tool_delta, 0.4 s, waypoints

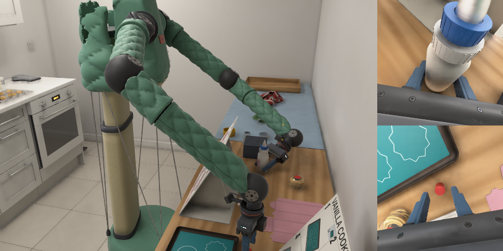R 177 732 810, 0 100 0, 52 0 85, 43. L 326 749 1338, -77 52 -36, -42 0 91, 49. Base. Camera 774, -1 37 93, 100 2 0

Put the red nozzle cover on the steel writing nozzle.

R501500524500499499500 L500500500500500500490 B500500500
